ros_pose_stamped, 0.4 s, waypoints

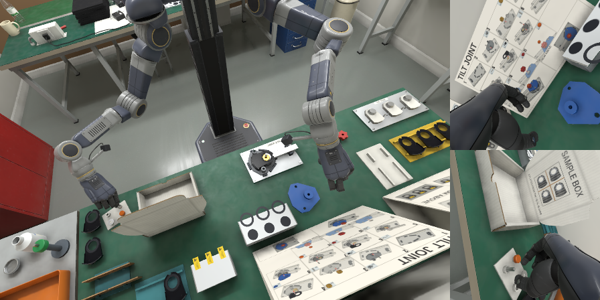R 480 -581 60, 21 -27 -94, 80 60 1, 10, tips 15 29 125, 15 64 126, 7 44 74, -10 40 66, -21 40 59. L 710 158 131, 6 30 -95, -98 19 0, 44, tips 15 -17 124, 24 -77 125, 6 -77 125, -10 -40 66, -22 -39 60. Base. Camera 869 -184 778, -51 9 -85, 34 93 -11
right_pose: {position: {x: 0.4801, y: -0.5808, z: 0.0600}, orientation: {x: 0.440, y: 0.881, z: -0.076, w: 0.159}}
right_gripper: {position: 0.0097}
right_thumb: {thumb_x: 0.0151, thumb_y: 0.0292, thumb_z: 0.1247}
right_index: {index_x: 0.0155, index_y: 0.0642, index_z: 0.1256}
right_middle: {middle_x: 0.0065, middle_y: 0.0436, middle_z: 0.0737}
right_ring: {ring_x: -0.0101, ring_y: 0.0399, ring_z: 0.0661}
right_little: {little_x: -0.0214, little_y: 0.0395, little_z: 0.0593}
left_pose: {position: {x: 0.7098, y: 0.1579, z: 0.1307}, orientation: {x: -0.628, y: 0.763, z: 0.098, w: 0.122}}
left_gripper: {position: 0.0443}
left_thumb: {thumb_x: 0.0152, thumb_y: -0.0174, thumb_z: 0.1243}
left_index: {index_x: 0.0238, index_y: -0.0768, index_z: 0.1254}
left_middle: {middle_x: 0.0064, middle_y: -0.0765, middle_z: 0.1251}
left_ring: {ring_x: -0.0097, ring_y: -0.0400, ring_z: 0.0662}
left_little: {little_x: -0.0215, little_y: -0.0392, little_z: 0.0599}
base: {forward: 0.0000, left: 0.0000, turn_left: 0.000}

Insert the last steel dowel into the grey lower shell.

right_pose: {position: {x: 0.4803, y: -0.5797, z: 0.0358}, orientation: {x: 0.443, y: 0.879, z: -0.081, w: 0.157}}
right_gripper: {position: 0.0098}
right_thumb: {thumb_x: 0.0152, thumb_y: 0.0291, thumb_z: 0.1247}
right_index: {index_x: 0.0154, index_y: 0.0638, index_z: 0.1256}
right_middle: {middle_x: 0.0065, middle_y: 0.0437, middle_z: 0.0733}
right_ring: {ring_x: -0.0102, ring_y: 0.0399, ring_z: 0.0661}
right_little: {little_x: -0.0212, little_y: 0.0395, little_z: 0.0593}
left_pose: {position: {x: 0.7098, y: 0.1579, z: 0.1307}, orientation: {x: -0.628, y: 0.763, z: 0.098, w: 0.121}}
left_gripper: {position: 0.0440}
left_thumb: {thumb_x: 0.0153, thumb_y: -0.0175, thumb_z: 0.1244}
left_index: {index_x: 0.0238, index_y: -0.0763, index_z: 0.1254}
left_middle: {middle_x: 0.0063, middle_y: -0.0769, middle_z: 0.1250}
left_ring: {ring_x: -0.0097, ring_y: -0.0400, ring_z: 0.0655}
left_little: {little_x: -0.0212, little_y: -0.0389, little_z: 0.0594}
